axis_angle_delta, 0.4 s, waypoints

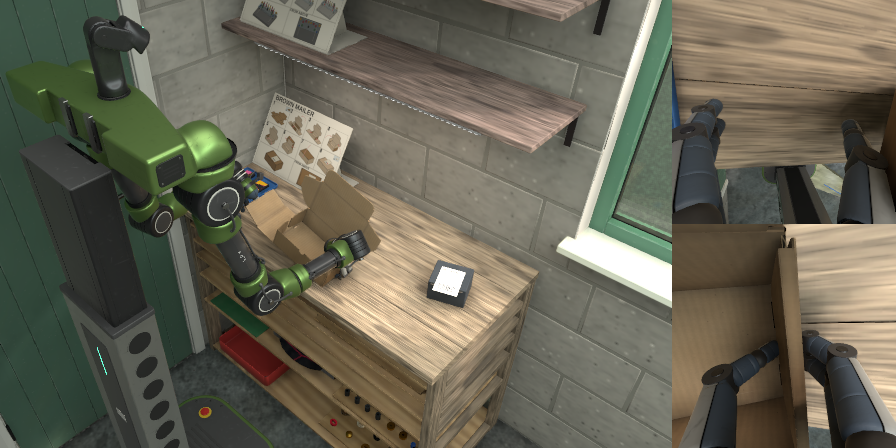R 565 -161 881, 21 18 -96, 4 -98 -17, 3, tips 0 -12 142, 12 8 146, -12 8 145. L 555 210 934, 21 -15 -97, -3 -99 14, 126, tips 0 75 146, 12 -74 147, -12 -74 147. Camera -545 -1165 2274, 58 53 -62, 67 -74 0

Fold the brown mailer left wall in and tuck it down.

right position: -0.1 -0.1 -0.3; rotation: 0.94 -0.33 -0.12 0.5; gripper: 0.0; thumb: 0.0 1.9 -0.9; index: 0.0 -2.5 -1.5; middle: 0.0 -2.3 -1.4
left position: -0.4 5.9 -1.7; rotation: 0.97 0.01 0.23 12.7; thumb: 0.0 -0.1 0.0; index: 0.0 0.0 0.0; middle: 0.0 0.0 0.0
